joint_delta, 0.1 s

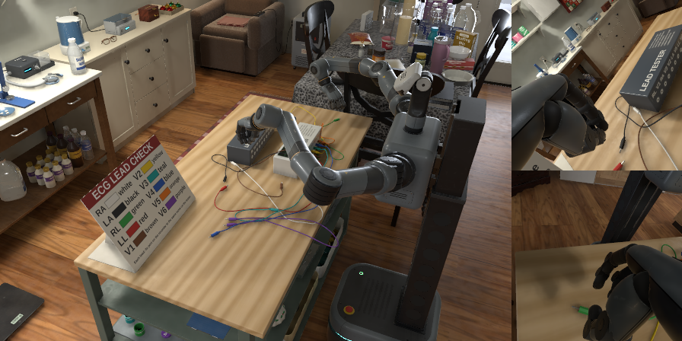R joints 90 79 -119 44 -58 111 21, 451 -566 77, -13 -29 -95, -74 66 -10, 11, tips 17 27 108, 26 66 109, 6 44 75, -13 40 66. L joints 84 81 -65 117 85 -51 31, 614 141 234, 17 -10 -98, -84 51 -20, 0, tips 15 -41 122, 24 -51 125, 6 -51 125, -13 -51 121. Torso joints 512. Base. Camera -14 1496 1129, 33 -75 -57, -91 -40 0

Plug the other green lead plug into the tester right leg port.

R429458515452566471567499t500500500i500500500m500500500r500500499 L499503501502502500499500t500498500i500502499m500501499r500500500 B500500500
